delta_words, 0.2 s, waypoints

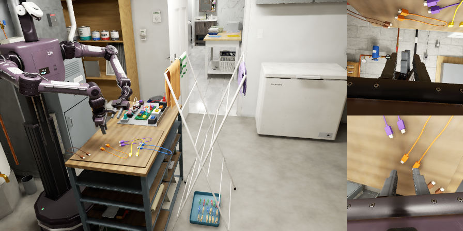R -438 702 1303, 0 97 24, 1 24 -97, 29. L -401 683 1449, -26 46 -85, 96 0 -29, 29. Base. Camera 848, -2 43 90, 100 4 0

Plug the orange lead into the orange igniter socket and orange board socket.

R left 13 down 20 near 1 tipnear 5 cw 13 tipleft 5 L left 32 down 10 away 7 tipaway 4 cw 1 tipright 2 B500500500
